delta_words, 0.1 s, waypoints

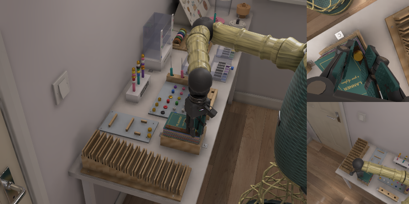R 172 969 1016, 1 100 -1, -90 0 -44, 24. Base. Camera 1091, 1 64 77, 100 -1 0

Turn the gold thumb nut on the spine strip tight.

R right 0 ccw 15 B501500500
